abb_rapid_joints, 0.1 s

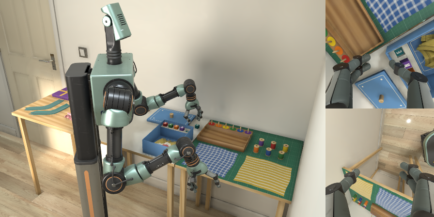R joints -11 12 128 10 -91 -153, 434 -269 921, 42 0 -91, -85 34 -40, 92, tips 0 -55 146, 12 54 147, -12 54 147. L joints 11 18 107 14 -108 25, 489 331 932, 16 7 -98, -92 -35 -18, 41, tips 0 30 145, 12 -29 147, -12 -28 147. Torso joints 788. Base. Camera 148 -1288 1819, 8 89 -44, 100 -9 0
T_ROB_R: MoveAbsJ [-11.4,12.3,127.8,10.0,-90.5,-152.7], vmax, fine, tool0;
T_ROB_R: g_MoveTo 91.6;
T_ROB_R: Set_thumb [0.0,-54.8,145.5];
T_ROB_R: Set_index [11.5,53.8,146.7];
T_ROB_R: Set_middle [-11.5,53.9,146.8];
T_ROB_L: MoveAbsJ [10.8,17.7,107.5,14.5,-108.3,25.0], vmax, fine, tool0;
T_ROB_L: g_MoveTo 41.2;
T_ROB_L: Set_thumb [0.0,29.7,145.4];
T_ROB_L: Set_index [11.5,-28.6,146.9];
T_ROB_L: Set_middle [-11.5,-28.4,146.7];
Set_torso [787.9];
Set_base [0.0,0.0,0.0];

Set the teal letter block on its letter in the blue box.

T_ROB_R: MoveAbsJ [-11.4,12.2,127.8,9.9,-90.6,-152.8], vmax, fine, tool0;
T_ROB_R: g_MoveTo 92.0;
T_ROB_R: Set_thumb [0.0,-55.1,145.5];
T_ROB_R: Set_index [11.5,54.2,146.7];
T_ROB_R: Set_middle [-11.5,54.3,146.8];
T_ROB_L: MoveAbsJ [11.1,21.2,105.8,19.6,-106.4,16.7], vmax, fine, tool0;
T_ROB_L: g_MoveTo 41.4;
T_ROB_L: Set_thumb [0.0,29.9,145.4];
T_ROB_L: Set_index [11.5,-28.8,146.8];
T_ROB_L: Set_middle [-11.5,-28.6,146.6];
Set_base [0.1,-0.2,0.0];
